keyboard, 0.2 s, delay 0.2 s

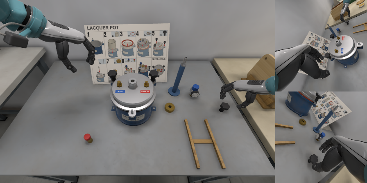R 402 438 314, 0 100 0, -64 0 77, 52, tips 15 13 124, 21 80 126, 4 80 125. L -177 249 323, 0 100 0, -70 0 -72, 42, tips 15 -18 125, 21 -75 125, 4 -75 125. Base. Head 0 50. Camera 1282, 0 77 64, 100 0 0

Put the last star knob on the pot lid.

R> f3 x2 thumb 0 3 0 index 0 -2 0 middle 0 -2 0
